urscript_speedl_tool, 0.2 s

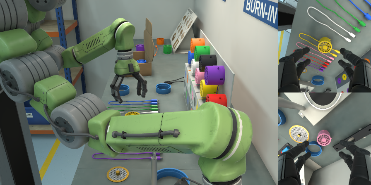R 147 476 312, 14 98 -11, 63 0 78, 81, tips 18 -49 147, 18 48 147, -18 49 146, -18 -48 147. L -45 475 968, 8 98 -16, 89 0 45, 81, tips 19 48 147, 18 -49 147, -18 -49 147, -18 49 147. Base. Camera 608, -1 43 90, 100 2 0

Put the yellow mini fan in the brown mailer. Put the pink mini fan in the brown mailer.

speedl(in_tool([0.004, -0.007, 0.134, 0.00, 0.00, 0.00]), a=5) # right
rq_move(90) # right
set_thumb([0.000, 0.000, 0.000]) # right
set_index([0.000, 0.000, 0.000]) # right
set_middle([0.000, 0.000, 0.000]) # right
set_ring([0.000, 0.000, 0.000]) # right
speedl(in_tool([0.000, -0.002, 0.135, 0.00, 0.00, 0.00]), a=5) # left
rq_move(90) # left
set_thumb([0.000, 0.000, 0.000]) # left
set_index([0.000, 0.000, 0.000]) # left
set_middle([0.000, 0.000, 0.000]) # left
set_ring([0.000, 0.000, 0.000]) # left
set_base([0.000, 0.000, 0.00])
